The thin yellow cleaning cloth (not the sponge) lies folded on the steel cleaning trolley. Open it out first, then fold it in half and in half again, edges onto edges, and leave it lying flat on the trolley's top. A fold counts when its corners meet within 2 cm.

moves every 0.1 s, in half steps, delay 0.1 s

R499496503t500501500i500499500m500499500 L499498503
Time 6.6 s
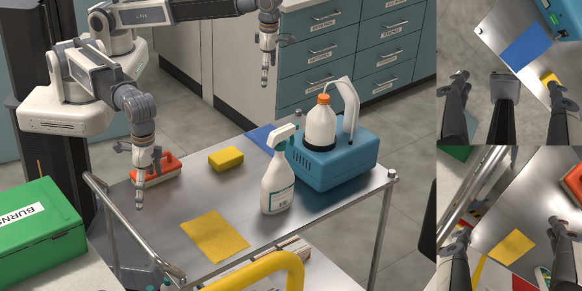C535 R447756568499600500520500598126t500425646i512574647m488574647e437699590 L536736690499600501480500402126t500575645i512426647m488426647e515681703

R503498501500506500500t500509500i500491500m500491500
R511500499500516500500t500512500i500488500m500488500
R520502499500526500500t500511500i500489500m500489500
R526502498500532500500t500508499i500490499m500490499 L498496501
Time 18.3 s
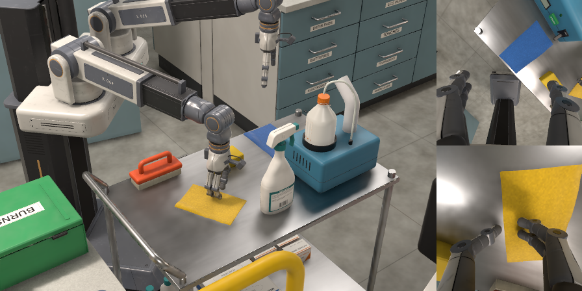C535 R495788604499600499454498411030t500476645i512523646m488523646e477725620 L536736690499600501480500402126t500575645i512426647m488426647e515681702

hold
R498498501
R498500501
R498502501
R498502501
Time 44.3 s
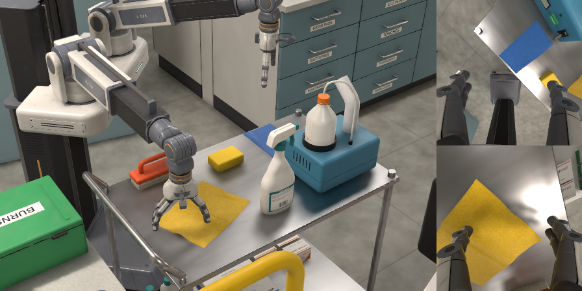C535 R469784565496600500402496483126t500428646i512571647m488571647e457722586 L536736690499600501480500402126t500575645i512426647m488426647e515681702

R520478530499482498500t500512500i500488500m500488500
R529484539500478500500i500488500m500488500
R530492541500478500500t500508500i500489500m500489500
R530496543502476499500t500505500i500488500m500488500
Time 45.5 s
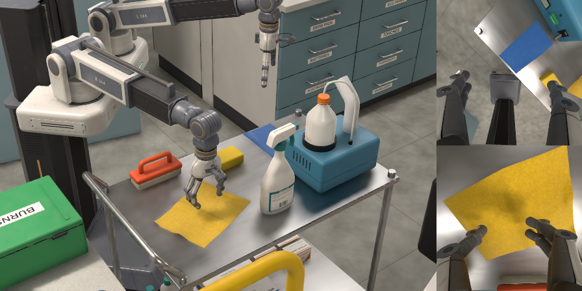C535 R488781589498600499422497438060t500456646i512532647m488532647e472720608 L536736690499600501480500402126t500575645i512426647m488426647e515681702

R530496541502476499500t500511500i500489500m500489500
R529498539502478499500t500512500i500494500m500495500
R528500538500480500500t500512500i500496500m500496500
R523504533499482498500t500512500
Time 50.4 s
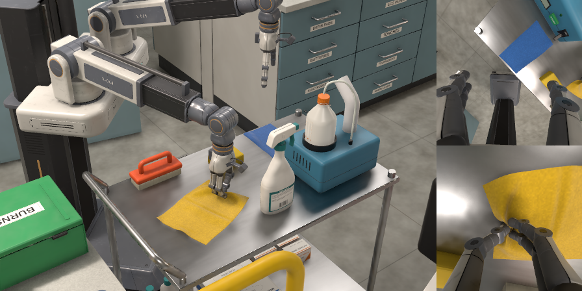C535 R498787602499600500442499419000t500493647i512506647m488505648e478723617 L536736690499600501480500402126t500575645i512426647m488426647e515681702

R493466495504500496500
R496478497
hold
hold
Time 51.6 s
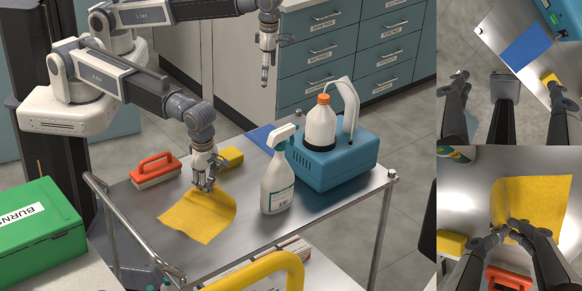C535 R483771582508599511440514421000t500493647i512506648m488505648e464712597 L536736690499600501480500402126t500575645i512426647m488426647e515681702

R451520437508500494500
R456538444508500494500
R463552454510500493500
R476556470508500494500
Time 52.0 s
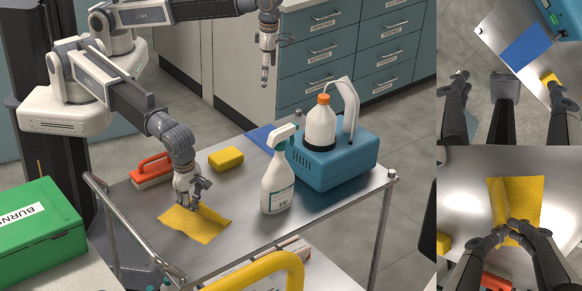C535 R476779572513598518441522422000t500493647i512506647m488505648e455719582 L536736690499600501480500402126t500575645i512426647m488426647e515681702

R485550483506500495500
R493528495
hold
R499498503
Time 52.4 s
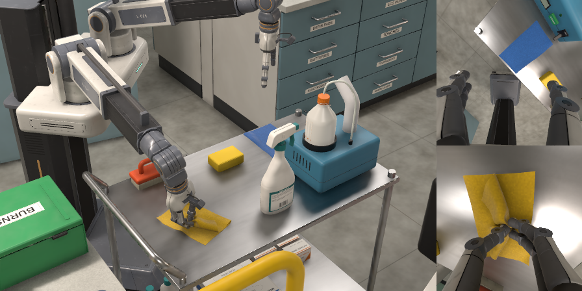C535 R474786570515597521442526423000t500493647i512506647m488505648e452726578 L536736690499600501480500402126t500575645i512426647m488426647e515681702

hold
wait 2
R500496504
hold
hold
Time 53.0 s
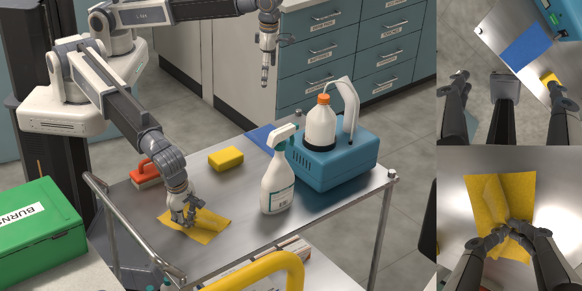C535 R474786570515597521442526423000t500493647i512506648m488505648e452726579 L536736690499600501480500402126t500575645i512426647m488426647e515681702

hold
Rt500506497i500495498m500495498
Rt500500498i500500499m500501499
Rt500494499i500506499m500506499
Rt500492499i500508499m500509499
Rt500492500i500509500
Rt500496500i500505500
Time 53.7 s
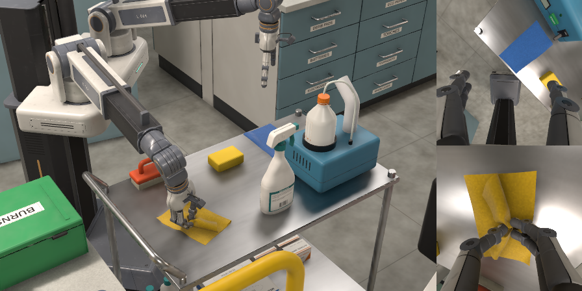C535 R474786570515597521442526423009t500486646i512512646m488512646e452726579 L536736690499600501480500402126t500575645i512426647m488426647e515681702

hold
hold
R499490503496500502500
R499478503492500506500
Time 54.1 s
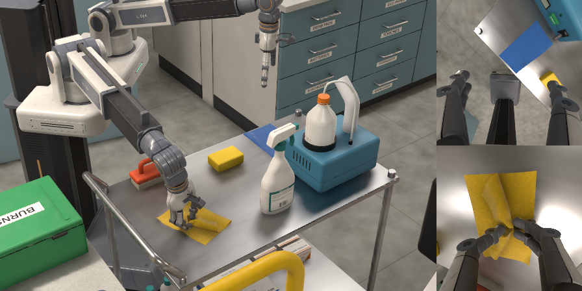C535 R474786570515597520442525423013t500485646i512514646m488514646e452725579 L536736690499600501480500402126t500575645i512426647m488426647e515681702

R503468505486500512500
R511466513480500514500
R518474522479500515500
R526486529479500515500
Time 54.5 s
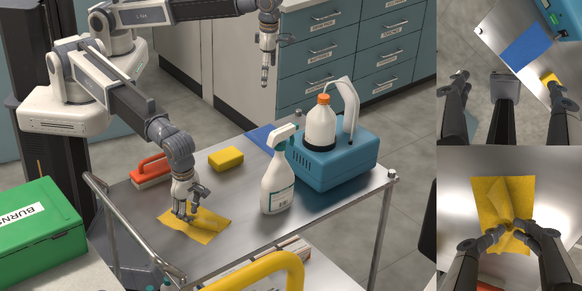C535 R477780573503600505440506420013t500485646i512514646m488514646e459719588 L536736690499600501480501402126t500575645i512426647m488426647e515681702

R529494530480500514500
R524498526484500513500
R514498520490500507500
R505496511495500503500
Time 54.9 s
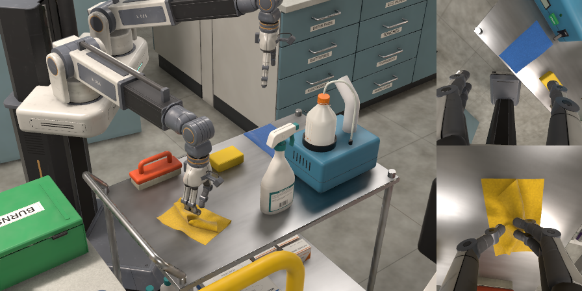C535 R481780577496600495440494420013t500485646i512514646m488514646e467719599 L536736690499600501480500402126t500575645i512426647m488426647e515681702

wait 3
R498498501
hold
R498500501
hold
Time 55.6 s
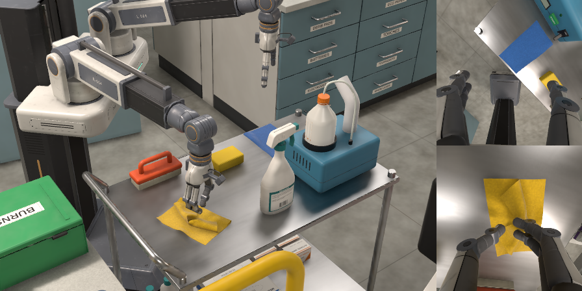C535 R481780577495600494440493420013t500485646i512514646m488514646e467719599 L536736690499600501480500402126t500575645i512426647m488426647e515681702

hold
hold
R498498501500492500500t500503499i500498500m500498500
R501498502500482500500t500512495i500492497m500492497
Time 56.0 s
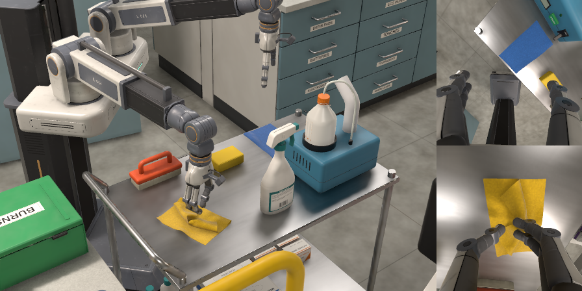C535 R481780577496600494442493419012t500485646i512514646m488514646e467719599 L536736690499600501480500402126t500575645i512426647m488426647e515681702

R504498503498474501500t500504498i500497499m500497499
R506498504498470501500t500512495i500491496m500491496
R504498504498468501500t500499501i500500501m500500501
R504498504498468501500t500506498i500495499m500495499
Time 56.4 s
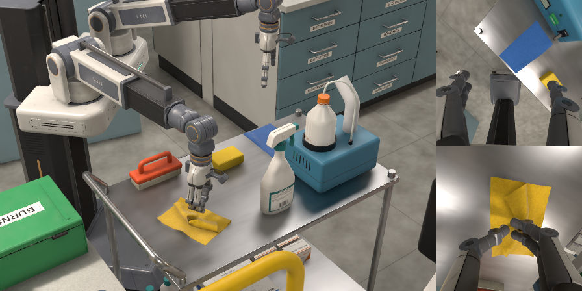C535 R482781577496600493458492410000t500494642i512508644m488508644e468719600 L536736690499600501480500402126t500575645i512426647m488426647e515681702

R506498504497468499500t500492504i500505503m500504503
R506500504497468499500i500504502
R504500504498468501500
R504500504498470501500
